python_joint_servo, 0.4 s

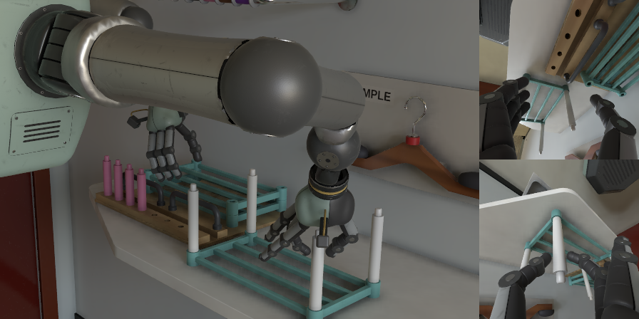R joints 67 96 -80 127 -52 2 -14, 417 -363 142, 31 34 -89, -70 71 2, 24, tips 0 -21 144, 23 89 140, 0 20 146, -23 82 144. L joints 111 38 -116 123 -54 -3 12, 485 89 177, 20 -26 -94, 93 34 10, 99, tips 0 61 146, 23 -56 147, 0 -56 147, -23 -56 147. Torso joints 806. Base. Camera -411 -1058 593, 66 71 -27, 74 -68 2
right.servo_j([1.170, 1.681, -1.395, 2.225, -0.904, 0.039, -0.249])
right.gripper.move(0.024)
right.move_thumb(0.000, -0.021, 0.144)
right.move_index(0.023, 0.089, 0.140)
right.move_middle(0.000, 0.020, 0.146)
right.move_ring(-0.023, 0.082, 0.144)
left.servo_j([1.938, 0.667, -2.030, 2.147, -0.934, -0.049, 0.209])
left.gripper.move(0.099)
left.move_thumb(0.000, 0.061, 0.146)
left.move_index(0.023, -0.056, 0.147)
left.move_middle(0.000, -0.056, 0.147)
left.move_ring(-0.023, -0.056, 0.147)
torso.move(0.806)
base.move(0.000, 0.000, 0.000)

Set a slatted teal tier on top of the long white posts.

right.servo_j([1.274, 1.854, -1.348, 2.192, -0.993, 0.279, -0.400])
right.gripper.move(0.039)
right.move_thumb(0.000, -0.031, 0.144)
right.move_index(0.023, 0.097, 0.134)
right.move_middle(0.000, 0.029, 0.146)
right.move_ring(-0.023, 0.100, 0.131)
left.servo_j([1.944, 0.674, -2.146, 1.924, -0.955, 0.017, -0.180])
left.gripper.move(0.086)
left.move_thumb(0.000, 0.054, 0.146)
left.move_index(0.023, -0.050, 0.147)
left.move_middle(0.000, -0.052, 0.147)
left.move_ring(-0.023, -0.050, 0.147)
